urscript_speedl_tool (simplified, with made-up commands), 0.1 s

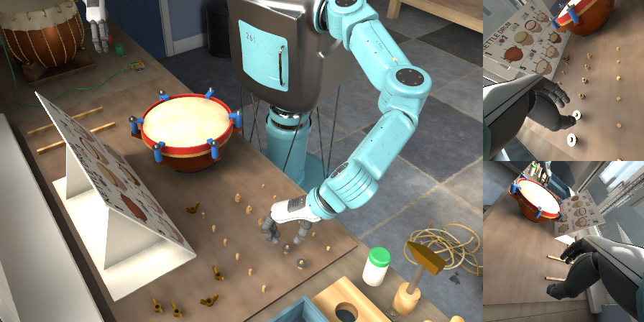R -413 579 1185, 0 100 0, 12 0 -99, 60, tips 15 9 124, 21 84 125, 4 84 125. L 91 729 570, -1 100 0, 98 1 -17, 29, tips 14 -25 125, 24 -68 125, 6 -69 126. Base. Camera 790, -1 67 75, 100 1 0

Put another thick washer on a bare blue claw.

right: speedl(in_tool([0.000, 0.000, 0.000, 0.00, 0.00, 0.00]), a=5)
right: rq_move(96)
right: set_thumb([0.000, 0.000, 0.000])
right: set_index([0.000, 0.000, 0.000])
right: set_middle([0.000, 0.000, 0.000])
left: speedl(in_tool([0.002, 0.008, 0.069, 0.00, 0.00, 0.00]), a=5)
left: rq_move(179)
left: set_thumb([0.000, 0.000, 0.000])
left: set_index([0.000, 0.000, 0.000])
left: set_middle([0.000, 0.000, 0.000])
set_base([0.000, 0.000, 0.00])
